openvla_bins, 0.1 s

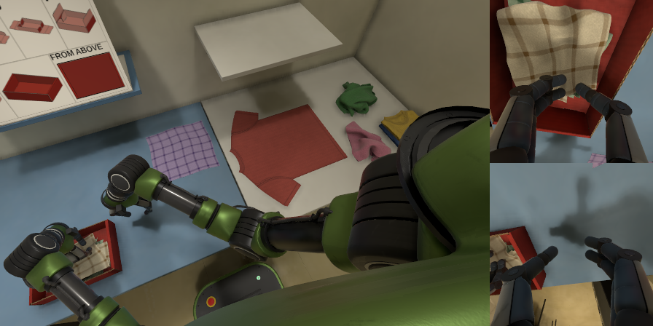R -354 158 763, 0 50 86, 95 -27 16, 40, tips 0 -29 145, 12 28 146, -12 28 146. L -528 275 763, 0 51 86, -53 -73 43, 13, tips 0 15 143, 12 -16 145, -12 -16 145. Base. Camera 842, 0 -50 -86

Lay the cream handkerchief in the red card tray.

128 128 128 128 128 128 82 128 128 128 128 128 128 128 128 128 128 129 131 128 128 127 51 128 128 128 128 128 128 128 128 128 128 128 128
